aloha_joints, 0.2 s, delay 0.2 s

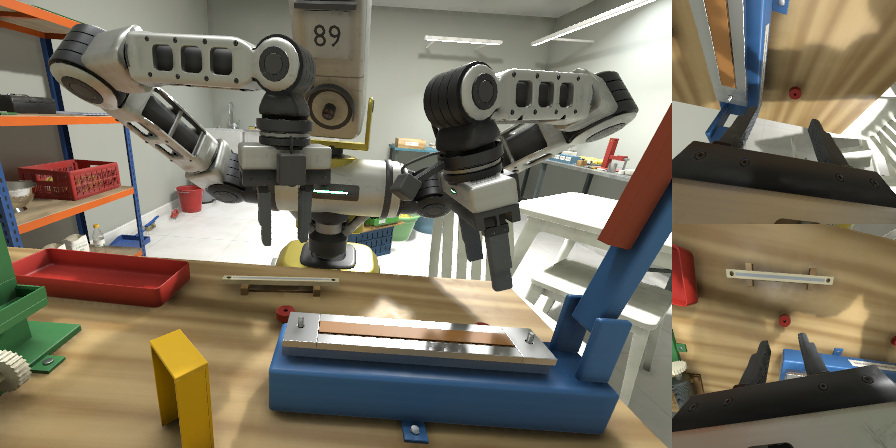R joints 133 25 -99 107 -50 88 -124, 328 -50 137, 0 1 -100, -39 92 1, 40. L joints 139 39 -115 111 -62 104 -28, 361 217 128, 0 34 -94, -100 -1 0, 72. Torso joints 219. Base. Camera 742 23 295, -95 -1 -32, -3 100 7
[2.434, 0.675, -2.009, 1.941, -1.074, 1.809, -0.486, 0.65, 2.318, 0.444, -1.731, 1.875, -0.875, 1.538, -2.170, 0.36, 0.219, 0.000, 0.000, 0.000]

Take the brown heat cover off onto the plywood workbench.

[2.296, 0.514, -1.930, 1.647, -1.015, 1.664, -0.549, 0.65, 2.451, 0.460, -1.832, 1.902, -0.777, 1.497, -1.659, 0.36, 0.219, 0.000, 0.000, 0.000]
